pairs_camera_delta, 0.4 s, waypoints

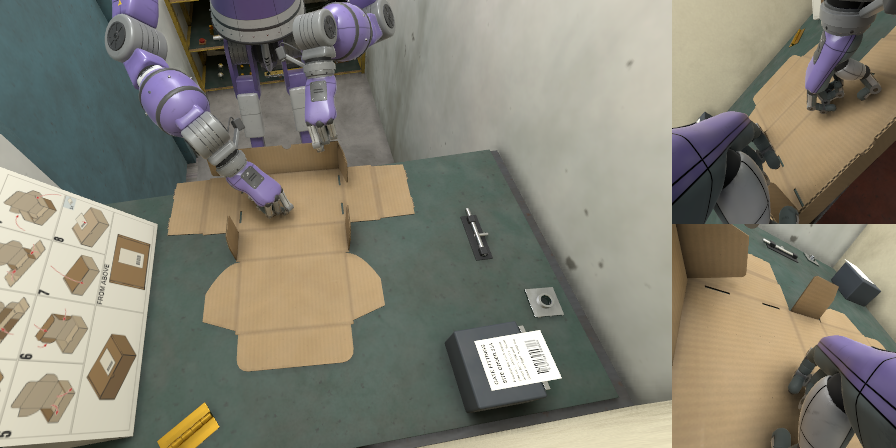R -150 -36 847, 2 53 85, 86 42 -28, 24, tips 15 20 105, 17 73 106, 6 44 72, -10 41 64. L -28 -189 826, 17 56 81, 5 -83 56, 26, tips 16 -18 106, 17 -75 107, 6 -44 73, -10 -40 65. Base. Camera 1557, -3 -53 -85

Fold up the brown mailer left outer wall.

R: position x=-2 y=+6 z=+13 rotation rx=+0.3 ry=-0.1 rz=+0.2 grip=+3 thumb thumb_x=+1 thumb_y=-1 thumb_z=+1 index index_x=-1 index_y=+2 index_z=+2 middle middle_x=+0 middle_y=+0 middle_z=-1 ring ring_x=+0 ring_y=+0 ring_z=+0 | L: position x=+11 y=+5 z=-2 rotation rx=+0.4 ry=-0.1 rz=+0.3 grip=+1 thumb thumb_x=+0 thumb_y=+0 thumb_z=+0 index index_x=-1 index_y=-1 index_z=+0 middle middle_x=+0 middle_y=+0 middle_z=+1 ring ring_x=+0 ring_y=+0 ring_z=+0 | base forward=+0 left=+0 turn_left=+0.0
